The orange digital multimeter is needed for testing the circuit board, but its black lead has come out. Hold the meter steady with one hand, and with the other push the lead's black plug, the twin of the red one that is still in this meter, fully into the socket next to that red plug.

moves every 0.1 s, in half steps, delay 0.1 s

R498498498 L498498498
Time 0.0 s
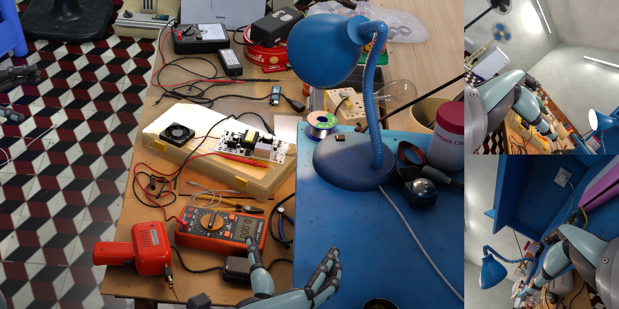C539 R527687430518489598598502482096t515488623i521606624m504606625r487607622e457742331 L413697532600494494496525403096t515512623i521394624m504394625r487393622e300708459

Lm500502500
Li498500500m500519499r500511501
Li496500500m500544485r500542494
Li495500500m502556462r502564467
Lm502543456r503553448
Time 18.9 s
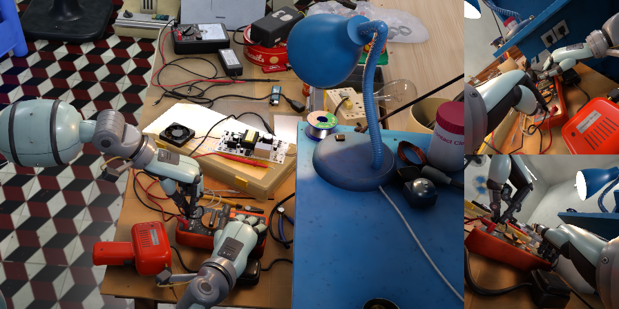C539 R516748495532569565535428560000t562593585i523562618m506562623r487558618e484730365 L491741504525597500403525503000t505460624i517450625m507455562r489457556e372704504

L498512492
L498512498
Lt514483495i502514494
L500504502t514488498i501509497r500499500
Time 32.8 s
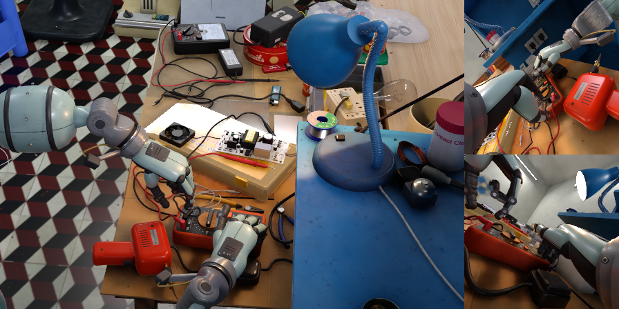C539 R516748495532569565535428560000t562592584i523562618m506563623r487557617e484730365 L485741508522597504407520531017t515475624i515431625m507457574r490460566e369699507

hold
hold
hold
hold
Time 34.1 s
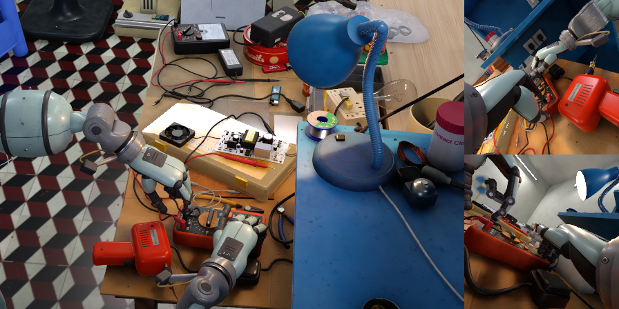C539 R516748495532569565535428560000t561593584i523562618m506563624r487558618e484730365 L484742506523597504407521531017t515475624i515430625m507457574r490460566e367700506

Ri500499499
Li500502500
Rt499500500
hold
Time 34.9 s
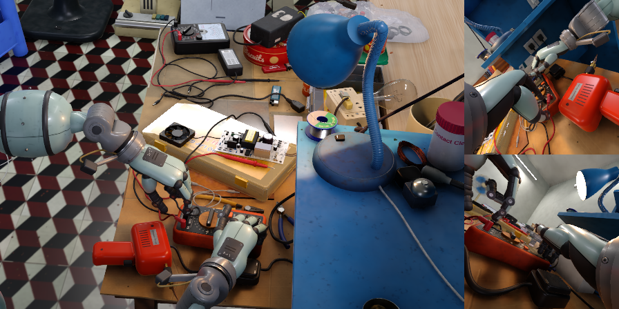C539 R516748495532569565535428560000t560593584i523562617m506563624r487558618e484730365 L484742506523597504407521531017t515475624i515431625m507457574r490460566e367700506

Rt502499501
Li501503500
hold
hold
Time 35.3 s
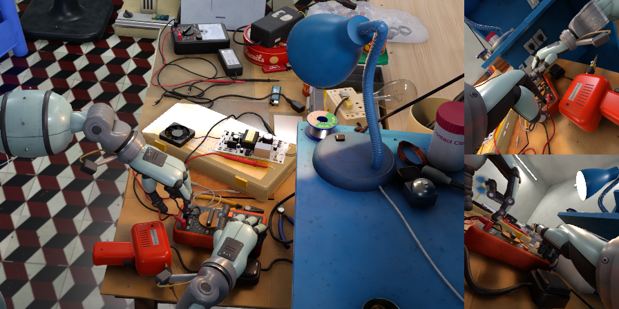C539 R516748495532569565535428560000t563592585i523562617m506563624r487558618e484730365 L484742506523597504407521531017t515475624i515431626m507457574r490460566e367700506

hold
Rt501499500
hold
hold
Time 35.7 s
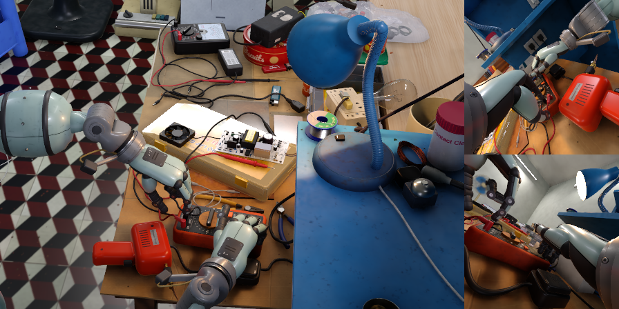C539 R516748495532569565535428560000t563592585i523562617m506563624r487558618e484730365 L484742506523597504407521531016t515475624i515431626m507457574r490460566e367700506

hold
L496514499
L496518499i500503499
L494524499
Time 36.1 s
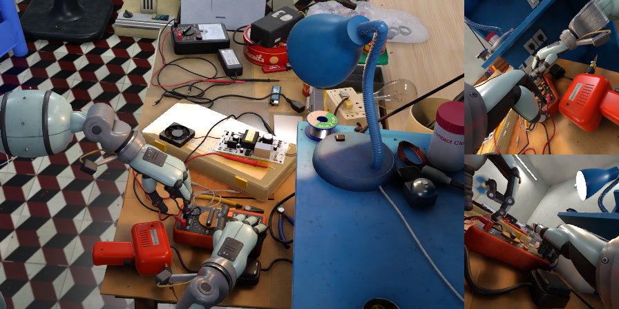C539 R516748495532569565535428560000t564591585i523562617m506563624r487558618e484730365 L484742506524597504407521531017t515475624i515431626m507457574r490460566e367700506

L492530500
L492534500
L490540500i501505500
L490538500
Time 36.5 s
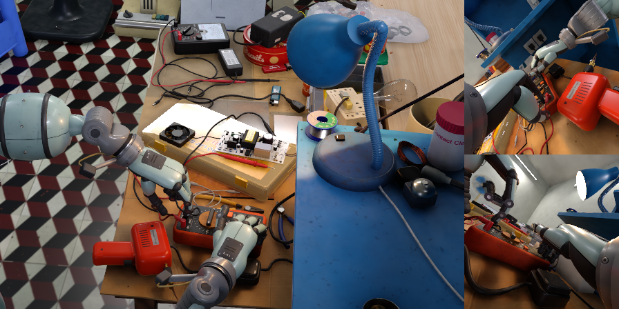C539 R516748495532569565535428560000t564591585i523562617m506563624r487558618e484730365 L484744506525597504408523531019t515475624i514427625m507457574r490460566e367701506

L488538501i501510500e516506496
L489538505i501513499
L492524502i501511499
hold
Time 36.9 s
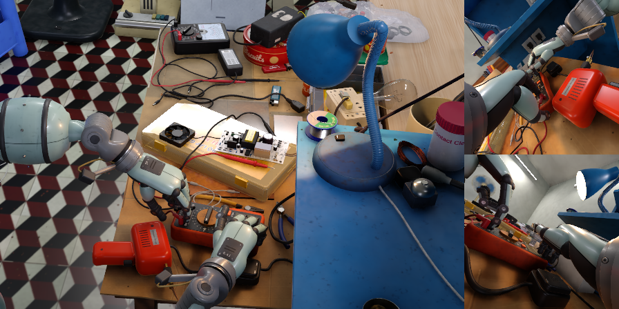C539 R516748495532569565535428560000t564591585i523562617m506563624r487557617e484730365 L483747506525597503408523531018t515475624i514428626m507457574r490460566e366701506

Ri500500501 Li502512498
hold
Li502513498
hold
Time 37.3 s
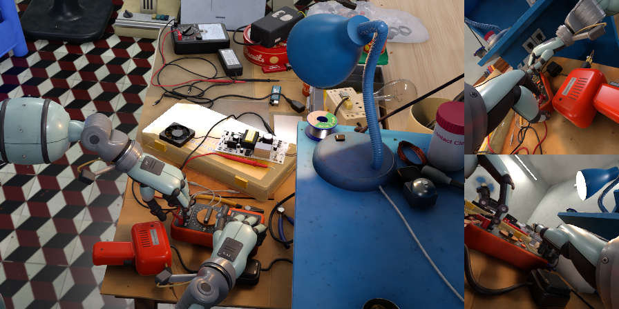C539 R516748495532569565535428560000t564591585i523562618m506563624r488557617e484730365 L483747506525597503408523531018t515475624i514429626m507457574r490460566e366701506

Rt499501500 Li502513497
Rt498501500i500499499 Li503514497
Rt498502499
Li503514497
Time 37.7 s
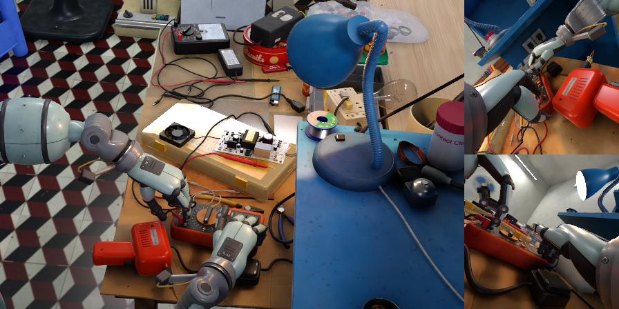C539 R516748495532569565535428560000t562592585i523561617m506563624r488556617e484730365 L483747506525597503408523531017t515475624i515429626m507457574r490460566e366701506

Rt499501499
Ri500501500 Li502515497
hold
Rt501499501
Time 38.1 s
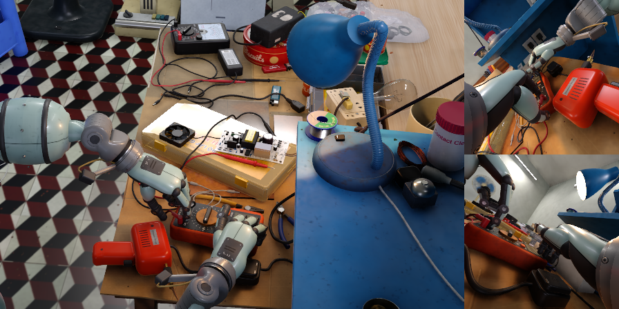C539 R516748495532569565535428560000t561593584i523561617m506563624r488556617e484730365 L483747506525597503408523531017t515475624i515430625m507457574r490460566e366701506

hold
Rt502499501 Li503514497
Li503514497
Rt501499500
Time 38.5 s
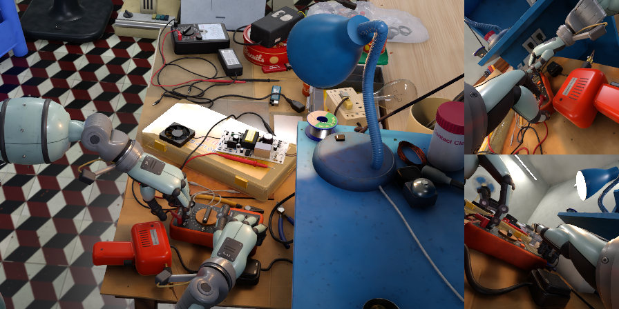C539 R516748495532569565535428560000t563592585i523562617m506563624r488556617e484730365 L483747506525597503408523531016t515475624i515431625m507457574r490460566e366701506

hold
hold
hold
hold
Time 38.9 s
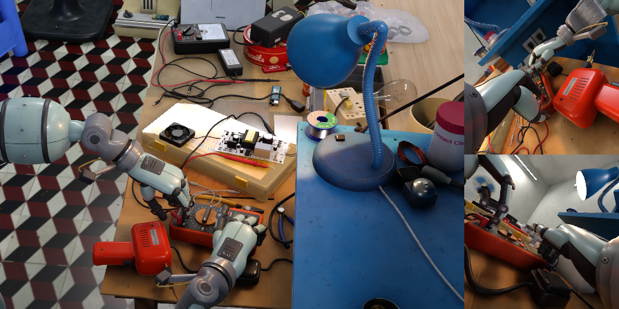C539 R516748495532569565535428560000t563591585i523562617m506563624r488556617e484730365 L483747506525597503408523531016t515475624i515432625m507457574r490460566e366701506

hold
L492526500i502513498
hold
hold
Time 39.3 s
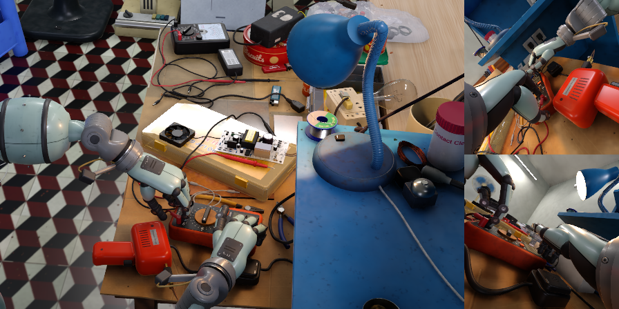C539 R516748495532569565535428560000t563591585i523562617m506563624r488556617e484730365 L484747506525597503408523531015t515475624i516433625m507457574r490460566e366701506

Li501511498
hold
Li501510498
Li501509498
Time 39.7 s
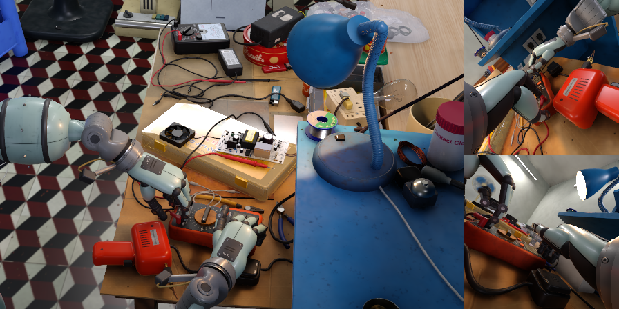C539 R516748495532569565535428560000t563591585i523562617m506563624r488556617e484730365 L484747506525597503408523531015t515475624i515434625m507457574r490460566e366701506

hold
Li501508498
Li502507498
hold
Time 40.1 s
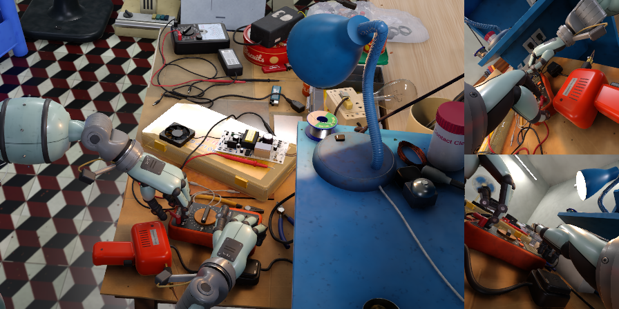C539 R516748495532569565535428560000t563591585i523562617m506563624r488556617e484730365 L483747506525597503408523531015t515475624i515434625m507457574r490460566e366701506

Li502506499
hold
Li501506499
hold
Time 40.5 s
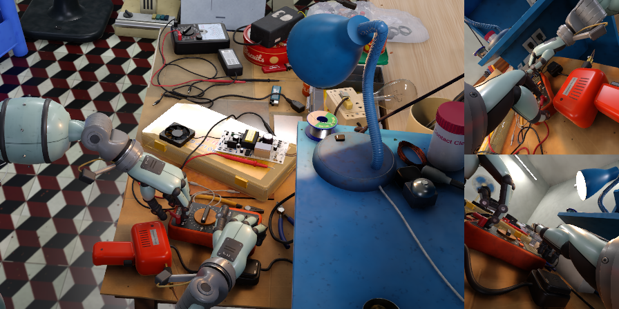C539 R516748495532569565535428560000t563591585i523562617m506563624r488556617e484730365 L483747506525597503408523531015t515475624i516433625m507457574r490460566e366701506

Li501505499
hold
Li501505500
Li501505500
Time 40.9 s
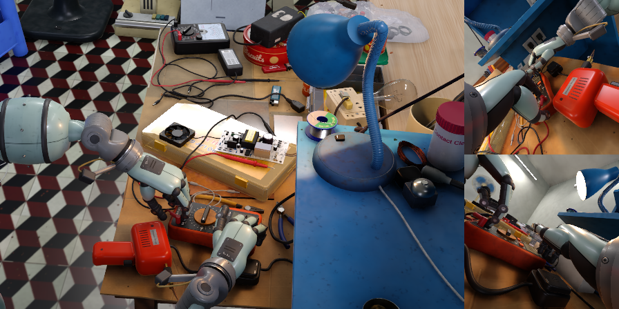C539 R516748495532569565535428560000t563591585i523562617m506563624r488556617e484730365 L483747506525597503408523531015t515475624i515433625m507457574r490460566e366701506

Li501504500
hold
hold
hold
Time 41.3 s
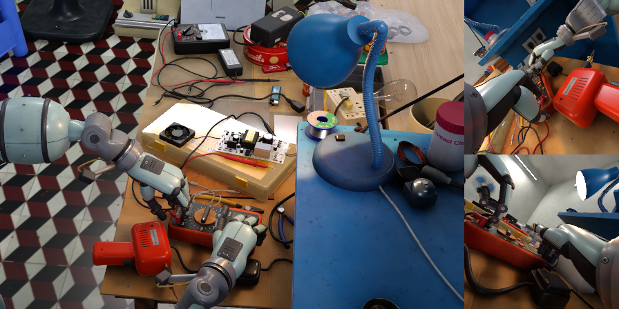C539 R516748495532569565535428560000t563591585i523562617m506563624r488556617e484730365 L483747506525597503408523531016t515475624i515433625m507457574r490460566e366701506

Li500503500
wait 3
Li501503501
Li501502501
hold
Li501502500
hold
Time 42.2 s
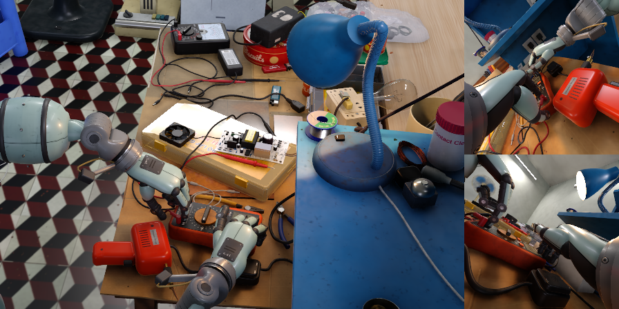C539 R516748495532569565535428560000t563591585i523562617m506563624r488556617e484730365 L483747506525597503408523531016t515475624i515432626m507457574r490460566e366701506

hold
hold
Li501502500
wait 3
Li500502499
hold
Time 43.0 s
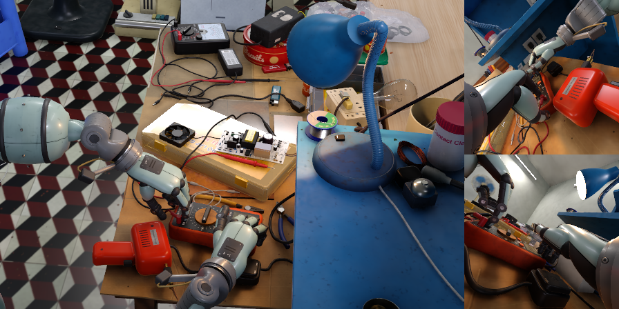C539 R516748495532569565535428560000t563591585i523562617m506563624r488556617e484730365 L483747506525597504408523531016t515475624i515431625m507457574r490460566e366701506

hold
hold
hold
Li501503501
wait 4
Li501503500
hold
hold
Li501504500
hold
hold
hold
L493516497t500498500i501502500
L493504497t500495500i500501500
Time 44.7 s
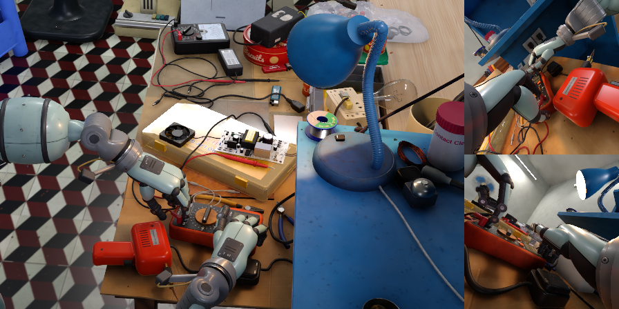C539 R516748495532569565535428560000t563591585i523562617m506564624r488556617e484730365 L483747506525597504408523531016t515475624i515431625m507457574r490460566e366701506

L496484499t500495500
L498462498501502504500t500496499i501506499
L500450498506510499500t502483494i503521494m500500498r500500498
R500504498 L497454497512520497500t504468486i506535485m500500497r500500497
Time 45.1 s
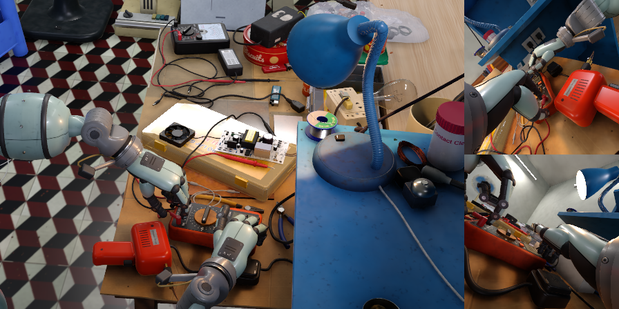C539 R516748495532569565535428560000t563591585i523562617m506563623r488556617e484730365 L482742506523597504407520532010t515470624i515433625m507457574r490460566e366699507

R500498498 L497466497516528496500t505461479i507539478m500500497
R500490498 L498474498516532496500t499513504i498488504m500500502r500500502
R495484503 L498484502516532496500t499513504
R488482509i499499500 L495490505515532495500t499509503i498491504m500500501r500500501
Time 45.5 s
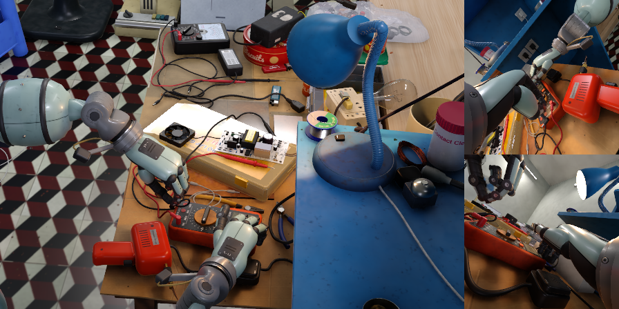C539 R516748495532570564536428560000t563591585i523562617m506561623r488556617e485730365 L482736506527596509417518552000t516459621i517446622m507457573r490460565e367696509

R479490515 L493496506517532494500t499507502i499494502m500500501r500500501
R479500515t501500500 L492498510517532494500
R483510508i500499500 L494500510518532496500t500502501
R494514501t501499501 L494500512518532496500
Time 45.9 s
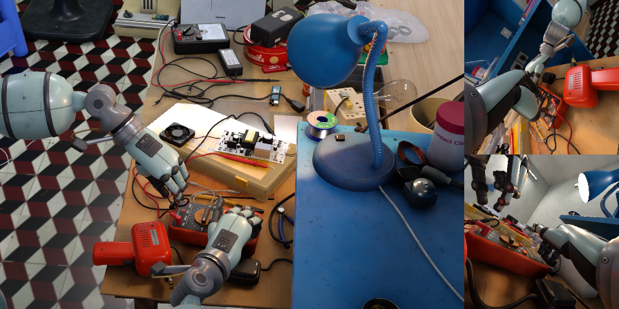C539 R513747498532570564536428560000t564591585i522561617m506560623r488556617e483730368 L482735508533593514432514572008t515469624i516436625m507457574r490460566e369696509

R498512498 L494498510518532496500
R500510498 L492500512518532496500
R500510498t501500500m499500500 L492502512518532496500
Rt501500500m500499500 L494500512515532495500
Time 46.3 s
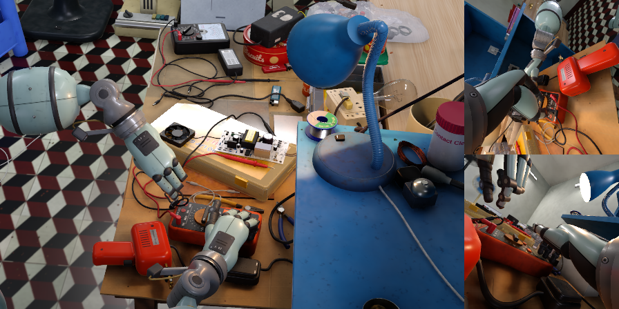C539 R512748498532569565535428560000t564590586i523560617m505562623r487557617e481731368 L481735511540590517451506587008t515470624i516436625m507457574r490460566e371695509

Rm500499500 L494500512515532495500
Rr500499500 L494502512518532496500e533492501
L495504505518532496500
Rt500499500 L497508503518532496500
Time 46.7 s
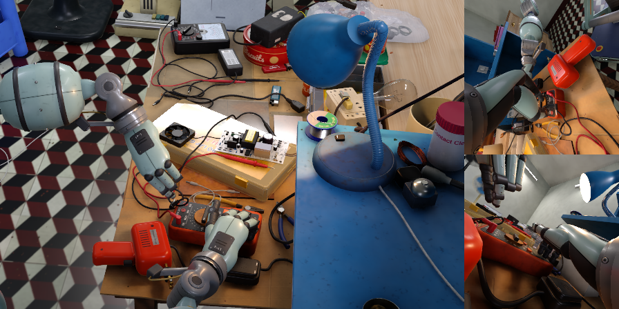C539 R512748498532569565535428560000t565590586i523560617m505562623r487558618e481731368 L480736514547586517473496596008t515470624i516436625m507457574r490460566e374694509

L498508498514528497500
L498506498512522497500
L498504498508516498500
Rt500501500 L498504498506510499500
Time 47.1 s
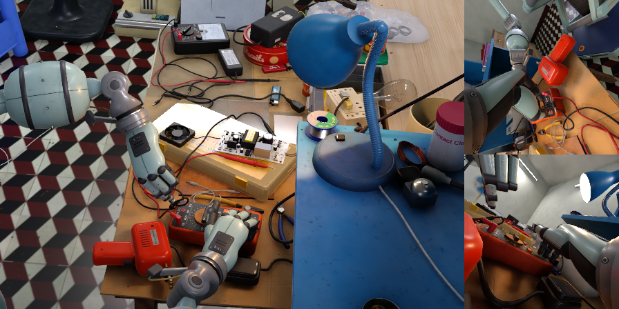C539 R512748498532569565535428560000t565590586i523560617m505562623r487558618e481731369 L480737514553583516491487599008t515470624i516436625m507457574r490460566e376693509

hold
hold
L498498500500500500500
hold
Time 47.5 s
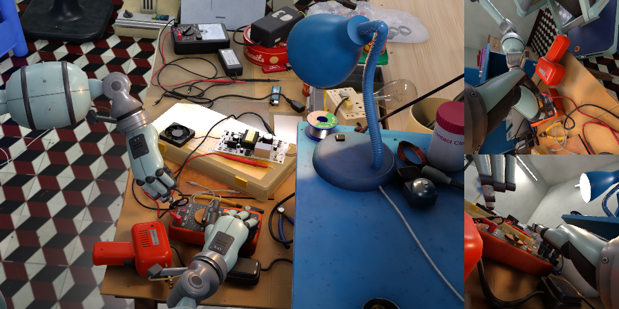C539 R512748498532569565535428560000t565590586i523560617m505563623r487558618e481731369 L480738514554583515494485599008t515470624i516436625m507457574r490460566e376693509

hold
hold
hold
hold
hold
Rt499500500
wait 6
L501500496505494503500t500499500
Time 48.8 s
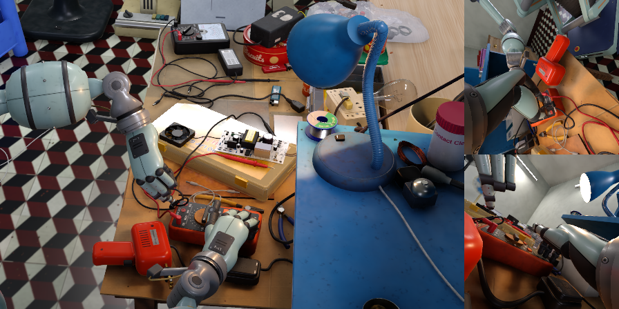C539 R512748498532569565535428560000t564591586i523560617m505563623r487558618e481731369 L480737514554583515494485599008t515470624i516436625m507457574r490460566e376693509

L504498491510486510500
L507498486514478515500t501491498i501506498m500500499r500500499
L509496484514474517500t500498500i499500500m499500500
L509498484517474519500t500497499i500501499
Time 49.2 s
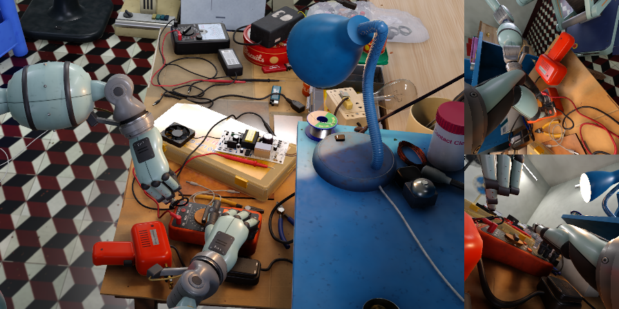C539 R512748498532569565535428560000t564591586i523560617m505563623r487558618e481731369 L481738512543585529482476595001t516464624i516439624m507457574r490460566e377692510

Rt500501500 L511498483517474519500t501489496i502510497m500500498r500500498
L511498483517472519500t500502501i500498501m501500500r500500501
L511498483517472519500t500502501i499496501r500500501
Rt500499500 L508504490514476517500t500495499i500504499m500500499r500500499
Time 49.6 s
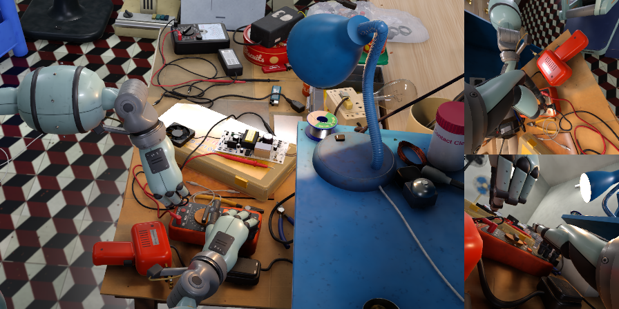C539 R512748498532569565535428560000t564591586i523560617m505563623r487558618e481731369 L483737510524585547468461586001t516463624i516439625m507457574r490460566e384689509

Rt501499500 L509512494511482514500t499504501i499499501m500500501r500500501
Rt501499500 L505522503506488507500
Rt499500499 L502524510m500500501r500500501
L500522510500500500500
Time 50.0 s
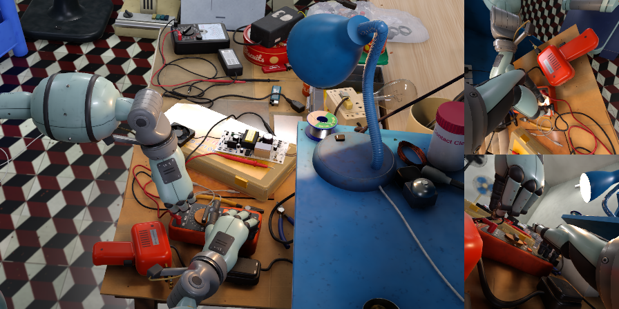C539 R512748498532569565535428560000t565591585i523560617m505563623r487558618e481731369 L484741511514583553463454581004t515466624i515439626m507457574r490460566e388689508

Rt499501500 L501514506
L500508502
hold
Li500499500
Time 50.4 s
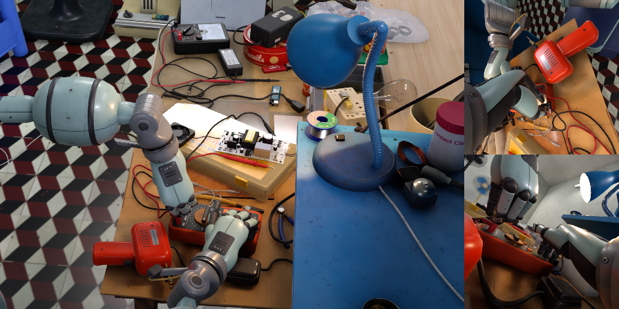C539 R512748498532569565535428560000t564591585i523560617m505563623r487558618e481731369 L484743512514583553464454581004t514467625i515439626m507457574r490460566e389690508

hold
hold
hold
hold
hold
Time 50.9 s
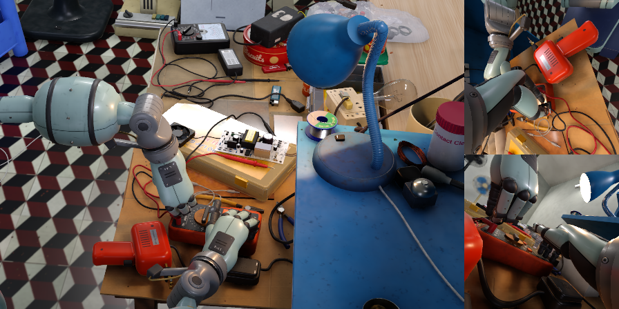C539 R512748498532569565535428560000t564592585i523560617m505563623r487559618e481731369 L484743512514583553464455581004t514467625i515439626m507457574r490460566e389690508

Li500499500
hold
hold
hold
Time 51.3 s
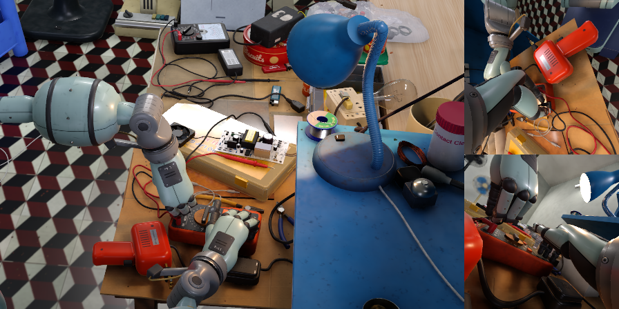C539 R512748498532569565535428560000t564592585i523560617m505563623r487559618e481731369 L484743512514583553464454581004t514467625i516439625m507457574r490460566e389690508

hold
hold
hold
hold
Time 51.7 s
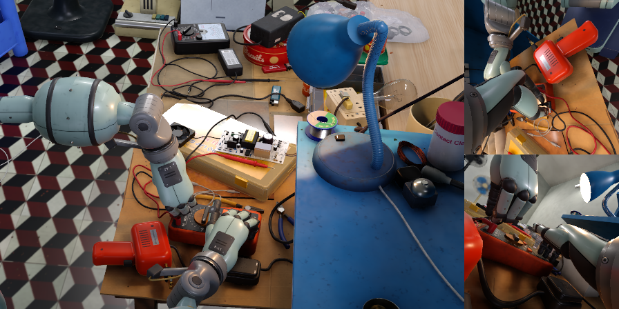C539 R512748498532569565535428560000t564592585i523560617m505563623r487559618e481731369 L484743512514583553464454581004t514467625i516439625m507457574r490460566e389690508

L498500498t501497500i500500501
L496502499t500494500i500503501
Li500504500
Lt500494500i501507500
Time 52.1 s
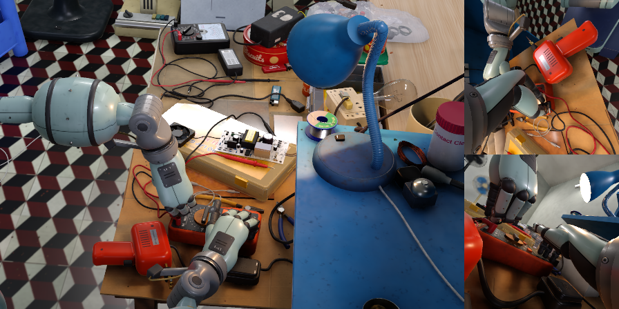C539 R512748498532569565535428560000t564592585i523560617m505563623r487559618e481731369 L484744512514583553464454581000t515463625i516441626m507457574r490460566e388690508

Lt500495500i501507500
Lt501497498i501505498
Lt501492497i501508496m500500498r500500498
Lt501490496i501509496m500500497r500500497
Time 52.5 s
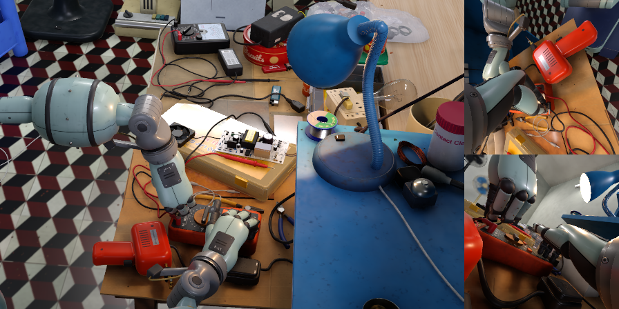C539 R512748498532569565535428560000t564592585i523560617m505563623r487559618e481731369 L484744512514583553464454581000t515462625i516444626m507457574r490460566e388690508

Lm500500497
Lm500500497r500500497
Lt501494498i501507498m500500497r500500497
Lt501496499i501505499m500500497
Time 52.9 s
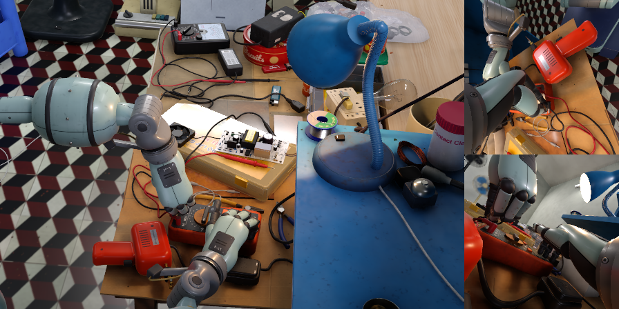C539 R512748498532569565535428560000t564592585i523560617m505563623r487559618e481731369 L484743512514583553464454581000t515461624i516443626m507456570r490460562e388690508

Lm500500497r500499498
L500494500498498498500
L500484502493496497500
L499470504485494495500e513488501
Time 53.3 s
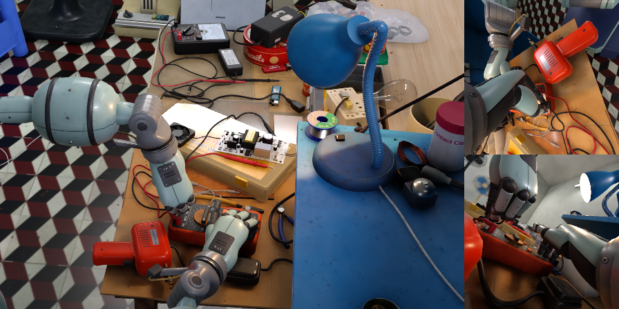C539 R512748498532569565535428560000t564592585i523560617m505563623r487559618e481731369 L484742512514584552462456582000t515462625i516444626m507456567r490459560e388690508

L500456508478490493500
L500456510472486492500
L500466510467486491500t501494498m500500501r500500501
L500480508465486489500
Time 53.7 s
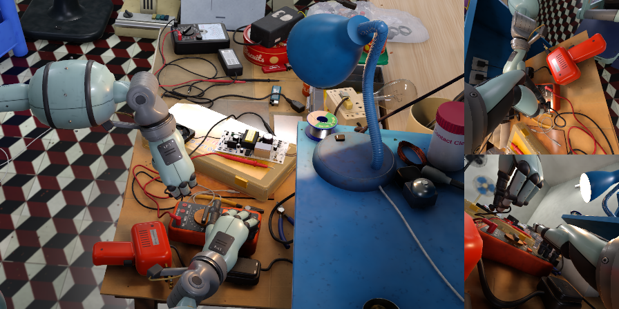C539 R512748498532569565535428560000t564592585i523560617m505563623r487559618e481731369 L484735513515592536454475585000t515462625i516444626m507456567r490459560e386688509

L500490508465484489500
L499498506465484489500
L499498506467484489500
L499498506467484489500
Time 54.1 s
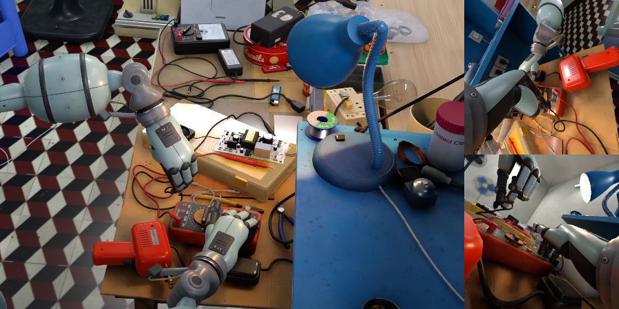C539 R512748498532569565535428560000t564592585i523560617m505563623r487559618e481731369 L485734514519597513443500582000t515462624i516443626m507456568r490459561e384691508

L500498508465484489500
L499500506465486489500
L499500506467484489500
L499500506467484489500
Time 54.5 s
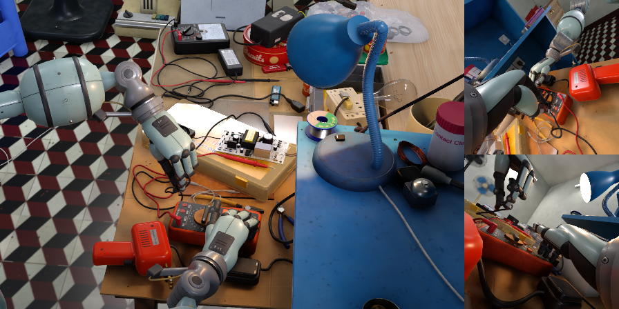C539 R512748499532569565535428560000t564592585i523560617m505563623r487559618e481731369 L485734515525596490435524572000t515462624i516443626m507456568r490459561e383695507

L497500507465484489500
L497500505465484489500
Rm500497500 L499502504465484489500
L499500504467484489500
